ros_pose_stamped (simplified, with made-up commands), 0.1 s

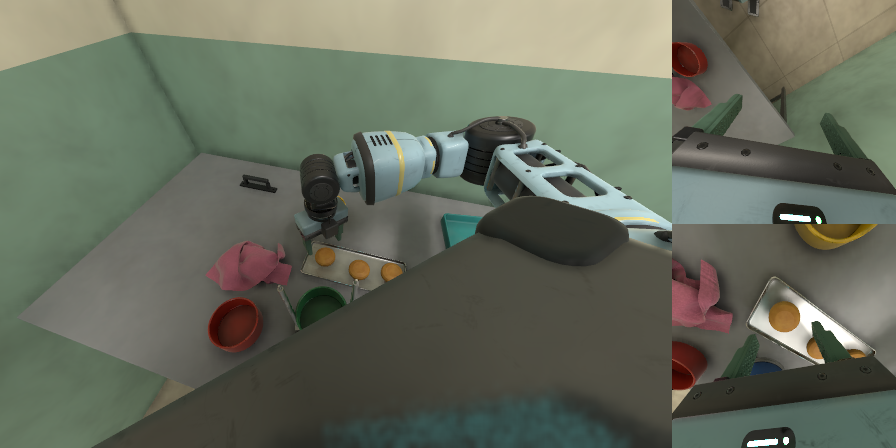R 441 -163 91, -1 0 -100, 4 -100 0, 74. L 331 436 344, 0 0 -100, 0 100 0, 110. Base. Head -29 52. Camera 144 -36 573, 54 -30 -78, -48 -88 0
right_pose: {position: {x: 0.4411, y: -0.1629, z: 0.0910}, orientation: {x: -1.000, y: -0.021, z: 0.003, w: 0.001}}
right_gripper: {position: 0.0744}
left_pose: {position: {x: 0.3311, y: 0.4362, z: 0.3445}, orientation: {x: 0.000, y: 1.000, z: 0.000, w: 0.001}}
left_gripper: {position: 0.1100}
base: {forward: 0.0000, left: 0.0000, turn_left: 0.000}
head: {pan: -0.500, tilt: 0.901}

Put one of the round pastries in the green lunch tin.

right_pose: {position: {x: 0.4411, y: -0.1628, z: 0.0876}, orientation: {x: -1.000, y: -0.022, z: 0.003, w: 0.000}}
base: {forward: -0.0001, left: -0.0001, turn_left: 0.000}
head: {pan: -0.499, tilt: 0.901}
